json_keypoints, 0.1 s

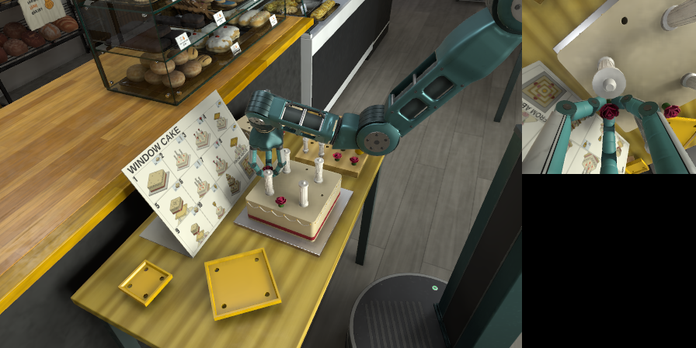R 525 -143 94, 1 8 -100, 0 100 8, 11, tips 0 -14 151, 11 7 152, -12 7 152. Base. Camera 442 666 782, 10 -75 -65, -100 -7 -7
{"arm": {"points": [524.6, -151.8, 214.0, 525.3, -157.8, 93.2, 525.3, -127.2, 95.5], "thumb": [0.0, -13.7, 151.3], "index": [11.3, 6.5, 152.0], "middle": [-12.1, 7.0, 151.8]}, "base": [0.0, 0.0, 0.000]}

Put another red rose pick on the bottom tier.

{"arm": {"points": [524.7, -151.9, 203.8, 525.5, -152.6, 83.4, 525.5, -132.6, 84.9], "thumb": [0.0, -6.8, 147.9], "index": [0.6, 0.5, 145.9], "middle": [-1.4, 1.0, 145.7]}}
